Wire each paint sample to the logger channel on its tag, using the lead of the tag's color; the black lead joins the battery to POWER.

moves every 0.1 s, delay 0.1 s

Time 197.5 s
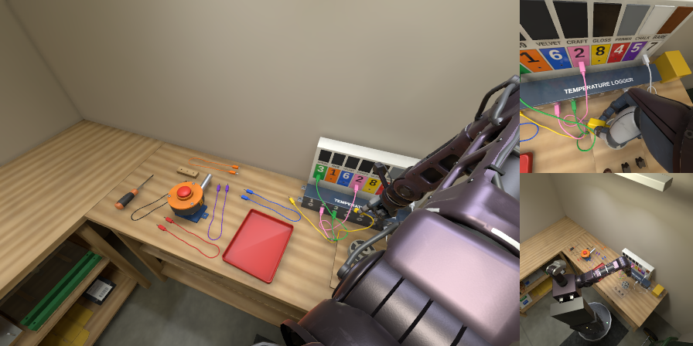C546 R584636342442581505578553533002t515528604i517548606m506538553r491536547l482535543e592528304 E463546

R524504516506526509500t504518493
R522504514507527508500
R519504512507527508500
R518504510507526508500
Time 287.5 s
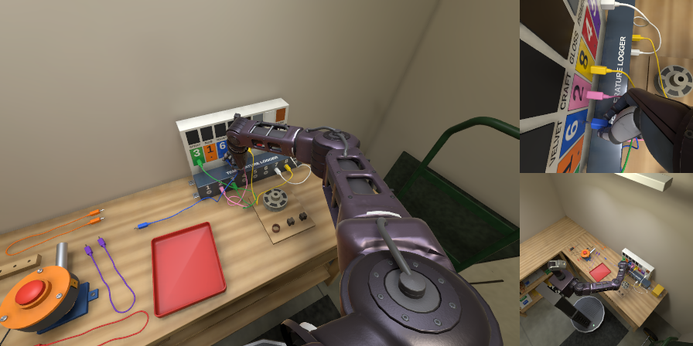C545 R475625391427561532567573513001t509529605i513548606m506538553r492536547l482535543e545570335 E463546

R501501500
R503501498
R503502497
R503502497t505517494i503483493
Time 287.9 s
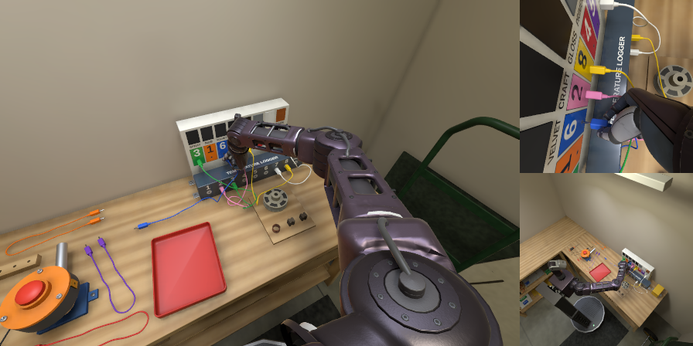C545 R475625390427561532567573513001t509528605i513548606m506538553r492536547l482535543e546570334 E463546

Rt504512497i502488496
hold
hold
hold
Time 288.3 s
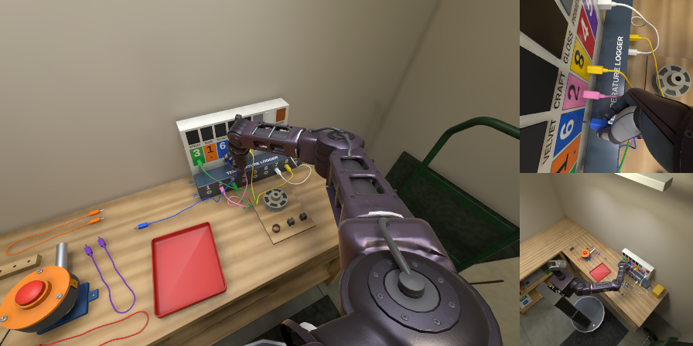C545 R476625390427561532567573513002t510528605i513548606m506538553r492536547l482535543e547570334 E463546

hold
R501501501
R501500501
R501499502
hold
R501501502
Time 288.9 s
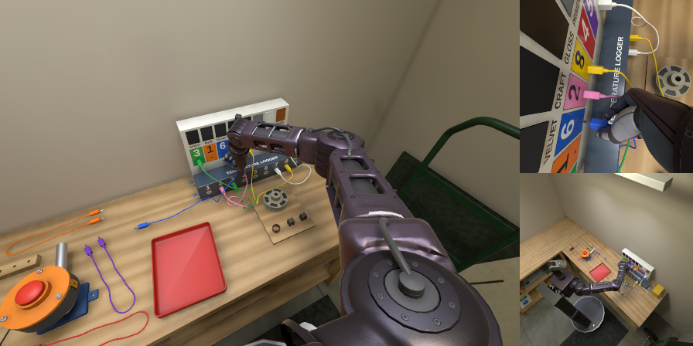C545 R476625390427561532567573513002t510528605i513548606m506538553r492536547l482535543e547570334 E463546

hold
hold
R501501501
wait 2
R500500500
hold
R500500501
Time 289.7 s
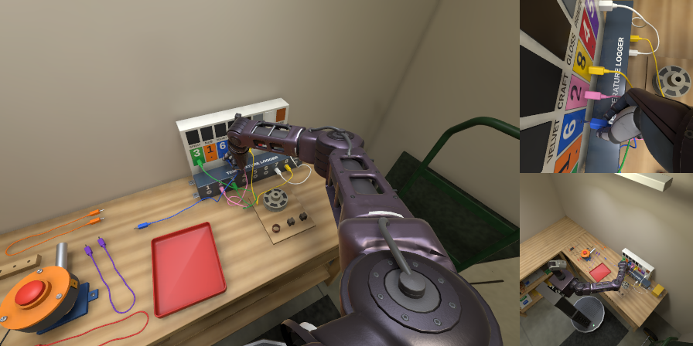C545 R475624390427561532567573513002t510528605i513548606m506538553r492536547l482535543e547570334 E463546

R500501503
R499501504
R499501504
R500501503
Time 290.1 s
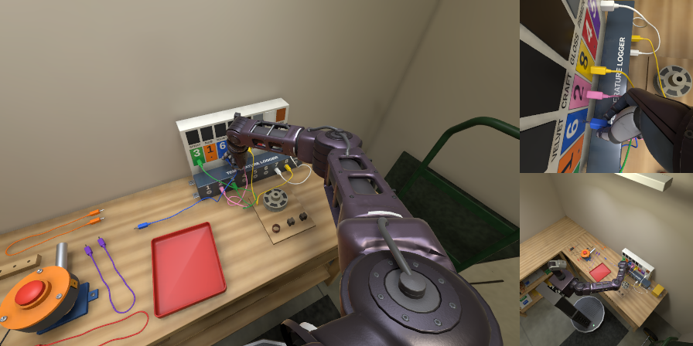C545 R475624391427561532567573513002t510528605i513548606m506538553r492536547l482535543e546570334 E463546

R500501503
hold
hold
Rt504515495i503485494
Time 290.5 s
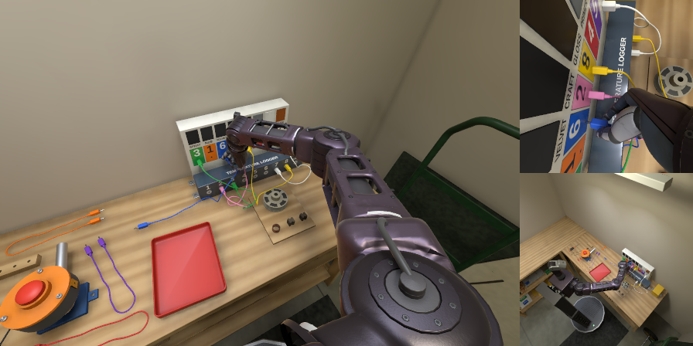C545 R475624392427561532567573513002t510528605i513548606m506538553r492536547l482535543e545570335 E463546

Rt504517494i503483493
Rt504519494i503481493
Rt504521493i503479492
Rt504515496i503485495
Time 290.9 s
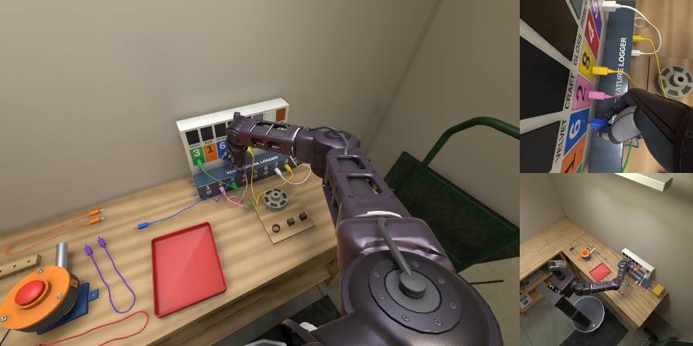C545 R475624392427561532567573513002t509528605i513548607m506538553r492536547l482535543e545570335 E463546

R499502504t505522492i504477490m500500501r500500501l500500501
R496501508t506531486i505468483
R494500510t507536481i506464478
R495499510t509538479i508461475
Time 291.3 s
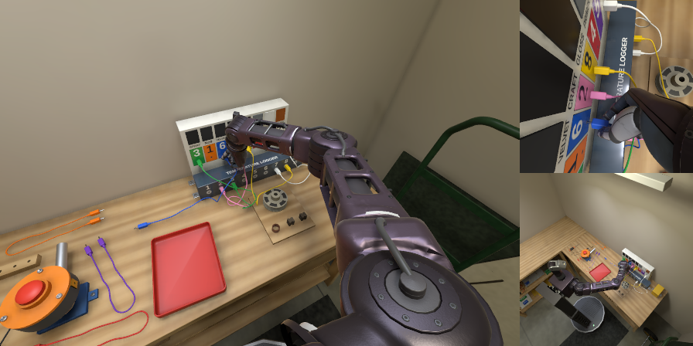C545 R474624393427561532567573513001t508530605i513548607m506538553r492536547l482535543e543570335 E463546

R496500507m500500499r500501499l500500499
R496500506
Ri509459474
hold
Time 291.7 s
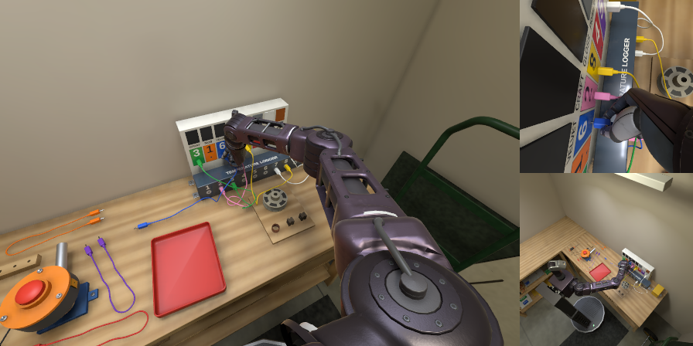C545 R473624394428561532567573513000t505533603i513551607m506538553r492536547l481535543e541570335 E463546

hold
R499501503
R500501502
R500502502
R500502501
